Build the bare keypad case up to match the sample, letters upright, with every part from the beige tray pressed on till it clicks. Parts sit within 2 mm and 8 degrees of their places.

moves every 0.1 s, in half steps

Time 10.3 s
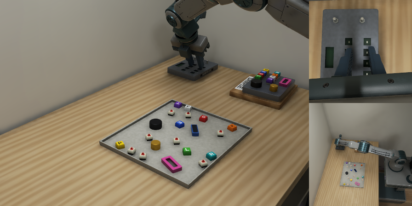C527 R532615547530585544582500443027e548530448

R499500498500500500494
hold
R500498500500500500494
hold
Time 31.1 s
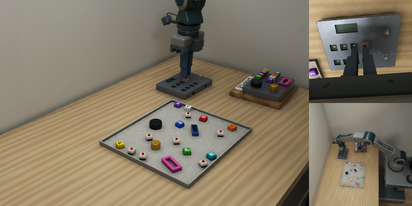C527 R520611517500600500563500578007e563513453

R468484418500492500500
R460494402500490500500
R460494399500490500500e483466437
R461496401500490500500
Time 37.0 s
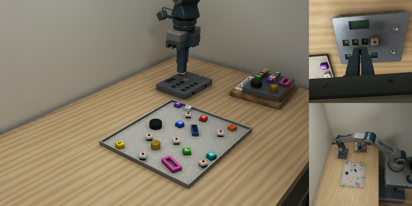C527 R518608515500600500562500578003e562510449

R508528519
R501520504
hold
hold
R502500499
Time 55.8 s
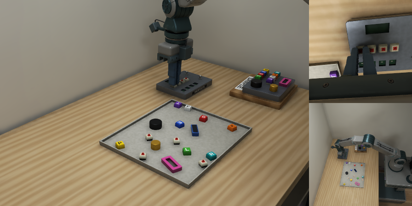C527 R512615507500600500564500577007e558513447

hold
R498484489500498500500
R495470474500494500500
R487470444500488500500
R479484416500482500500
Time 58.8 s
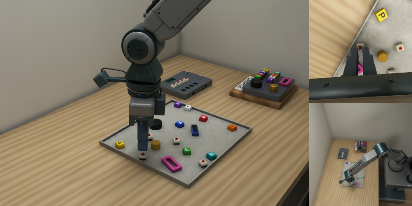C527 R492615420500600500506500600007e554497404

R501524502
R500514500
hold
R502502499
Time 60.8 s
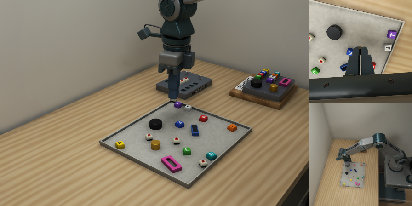C527 R511606468500600500538500593003e563493423

R542500604500518500500
R542500604500518500500
R542500604503518501500
R542500604503518501500
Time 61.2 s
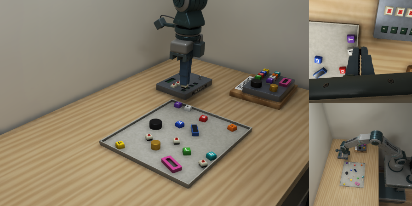C527 R519606490500600500550500587003e565497433

R544500603500518500500
R541502600500518500500e502532551
R536508589500516500500e499532546
R528514572500514500500
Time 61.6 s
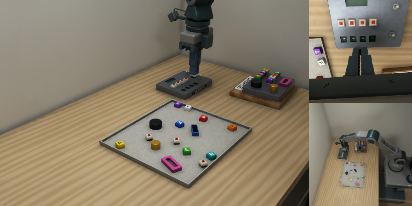C527 R527607510500600500560500580003e566503444

R518522546501510502500
R510528522501506502500
R503518505
hold
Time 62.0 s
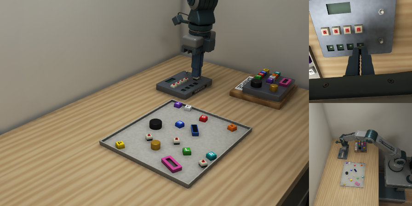C527 R529611514500600500563500578003e565507449

R500500500
hold
R500502500
R500510500500502500500
R497518499
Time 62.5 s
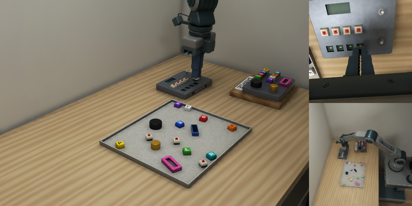C527 R529612514500600500563500577003e565507449

R497518499
R500512500
R502508499
R500508500
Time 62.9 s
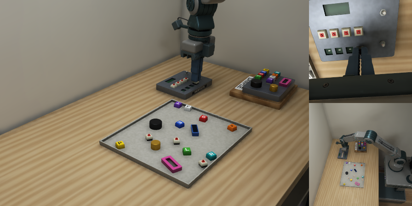C527 R529615514500600500563500577003e565509450

R500512500
R500516500
R500520500
R500526500
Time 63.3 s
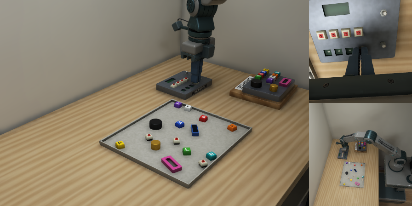C527 R529616514499600500563500577003e564509451

hold
hold
R500510500
R500498500
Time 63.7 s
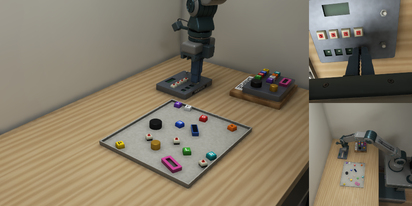C527 R529616514499600500563500577003e564509451

R500496500
hold
hold
R500496500500500500510
R500496500500500500506
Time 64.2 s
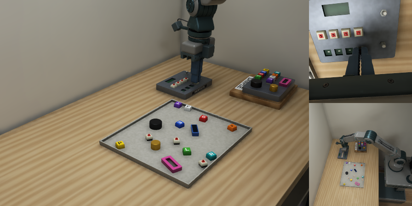C527 R528615514500600500563500577007e564509450

R500496500
hold
hold
hold
R498484489500498500500
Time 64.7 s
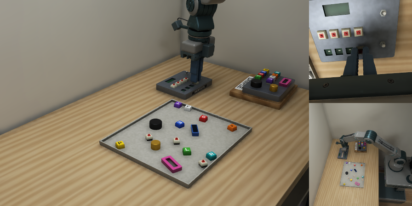C527 R528615514500600500563500577007e565509450

R494470473500492500500
R486470442500484500500
R479484413500476500500
R474492398499470498500
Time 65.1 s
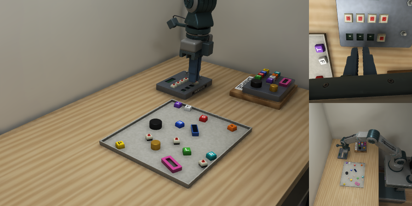C527 R525610500499600500553500585007e566502443

R476494394499470498500
R477496396500470500500
R477496396500470500500
R476496394500470500500
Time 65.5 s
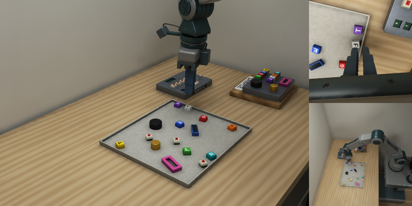C527 R520609478500600500533500595007e567494432

R476498394500470500500
R476498394500470500500
R474498395499470498500e499484448
R475498397499472498500e498488449
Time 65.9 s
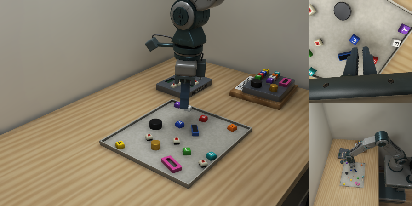C527 R516609456500600500511500599007e567490421

R476500398500472500500
R480500411500474500500
R482500426500478500500
R488504448498484501500
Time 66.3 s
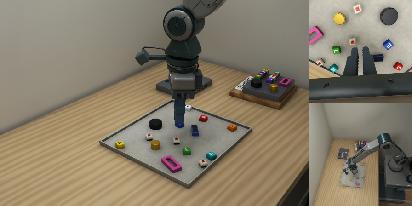C527 R512609439500600501494499600007e567488413

R493506467498490501500
R497506485
R498502494499498498500
hold
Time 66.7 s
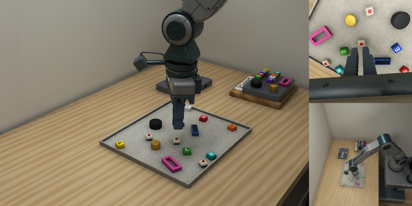C527 R511610435500600500490500600007e567488412

R501500502
hold
hold
R498516501
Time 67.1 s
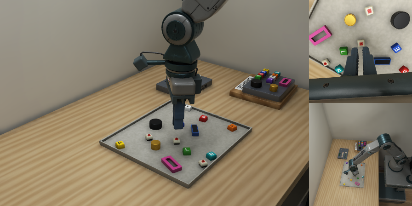C527 R511610436500600500490500600007e567488412

R499534503500502500500
R499540503
R500534500500502500500
R500524500
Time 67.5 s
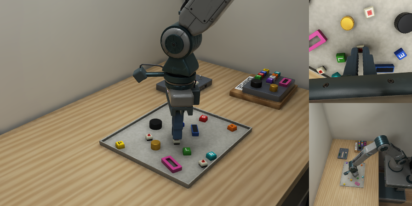C527 R511617436500600500492500600007e562491414

R500516500
hold
R500502500501500502492
hold
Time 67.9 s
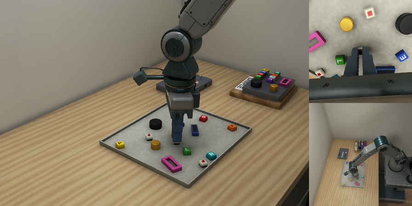C527 R511618436500600500492500600003e561492414

hold
hold
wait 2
R502478503500504500500
R502452511500508500500
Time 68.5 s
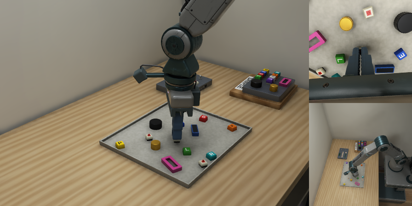C527 R511616436500600500494500600003e562491414

R508438538500516500500
R514444569500524500500
R519464595499528498500
R520482604499530498500
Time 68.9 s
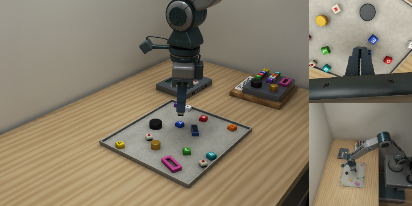C527 R514606451500600500511500599003e568488416

R521496608500530500500
R521500608501530502500
R523500609500528500500
R522500610500528500500
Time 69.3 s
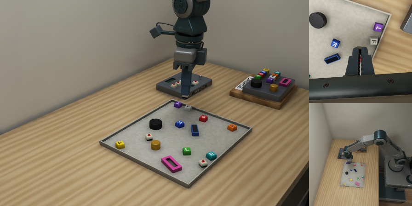C527 R518606474500600499531500595003e568491426

R521502608500530500500e487528546
R522500607501530502500e489530545
R521500606503528501500
R522502603502528499500
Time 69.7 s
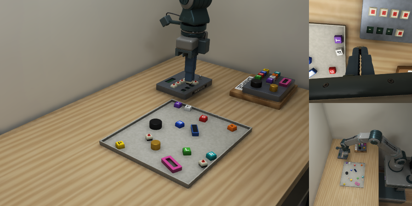C527 R522606496500600500551500586003e566498436

R519508591500526500500
R515514574500520500500
R509522547501514502500
R505528523500510500500
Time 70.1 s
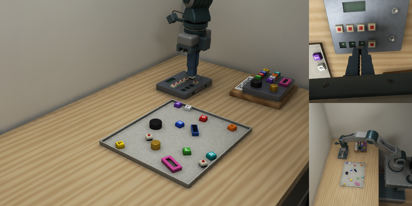C527 R525609510500600500562500578003e564505446

R502520506
hold
hold
hold
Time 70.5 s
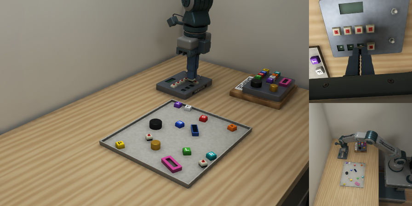C527 R525611510500600500563500578003e564507447

R500510500
R502518499
R502518499500502500500
R502510499
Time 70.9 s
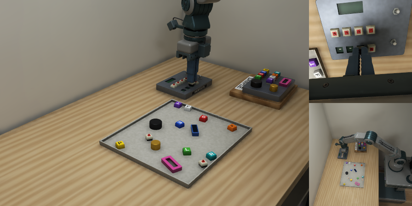C527 R525614510500600500564500577003e563508447

R500508500
R500510500
R500512500
R500514500
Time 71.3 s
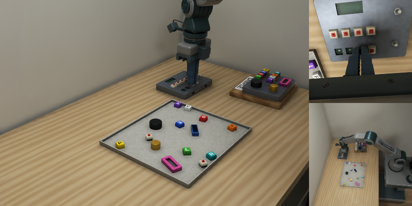C527 R525615510500600500564500577003e563509448

R500520500
R500524500
R500524500500500500500
R500522500
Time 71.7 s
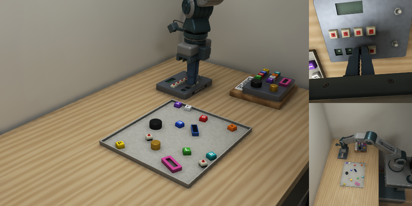C527 R525616510500600500564500577003e563509448

R500510500
R500498500
R500494500
hold
hold
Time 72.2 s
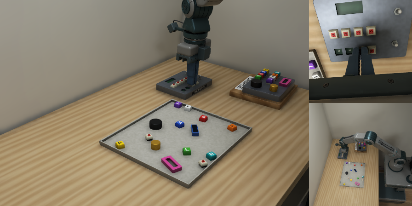C527 R525616510500600500564500577003e563509448

R500494500500500500510
R500494500500500500506
hold
hold
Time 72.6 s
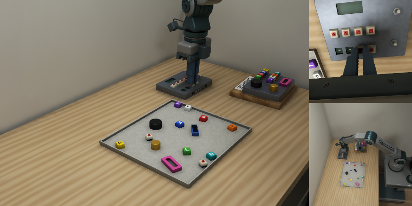C527 R525615510500600500564500577007e563508448

hold
hold
R496484491500502500500
R490470478500504500500
R476472449500512500500
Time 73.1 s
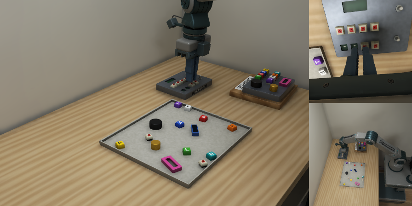C527 R524611507500600500565500576007e563506446

R466486422500518500500
R459494408500522500500
R458492406500524500500
R456494404499524498500
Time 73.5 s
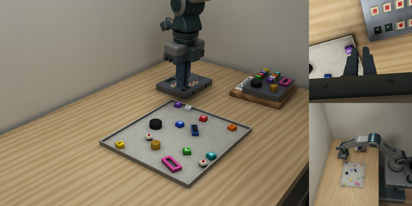C527 R516609488500600500577500564007e560501434

R459498405499524498500e478486433
R459498405500524500500
R459496405500522500500
R456498404500522500500
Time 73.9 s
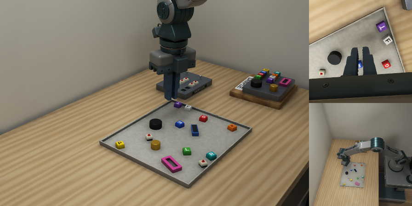C527 R507609468500600500586500550007e557498420

R458498406500522500500
R458500406500522500500
R460498409500522500500
R465500420499520498500
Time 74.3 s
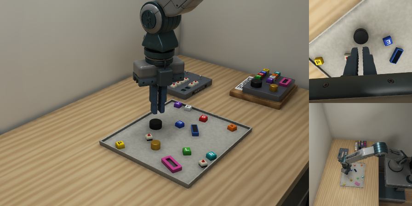C527 R499609448500600501593500536007e554497408

R472500435497516499500
R479504454498512501500
R486506471500508500500
R493506486500504500500
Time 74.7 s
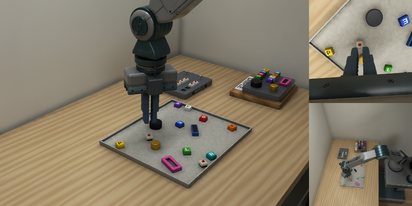C527 R495609440500600500596500528007e553498402

hold
hold
hold
R500516500500498500500
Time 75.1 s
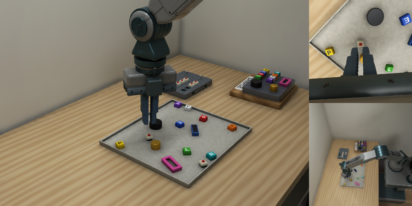C527 R495610440500600500596500528007e552498402

R500534500500496500500
R503542501500496500500
R501536502500496500500
R503524501
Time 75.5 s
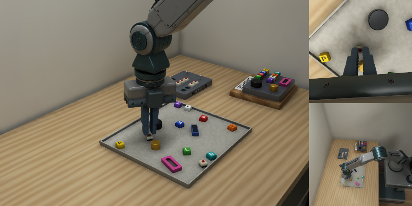C527 R495618440500600500595500531007e550501403

R500514500
hold
R500502500
R500502500500500500492
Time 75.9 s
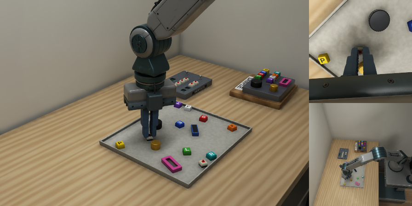C527 R495618440500600500595500531005e549502403

hold
hold
hold
R501480502500498500500
R503456508500494500500
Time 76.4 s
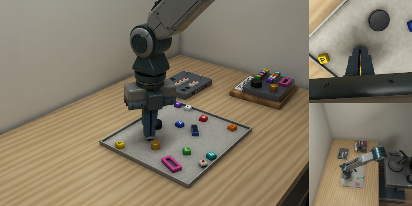C527 R495617440500600500595500531003e549501403

R515438533500488500500
R525442560500482500500
R535462582500478500500
R540482594500478500500e515496548
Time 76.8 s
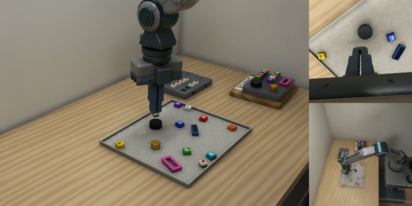C527 R499606450500600500591500542003e556496409

R540494598500478500500
R541498600500478500500
R543500599500478500500
R541502600500478500500
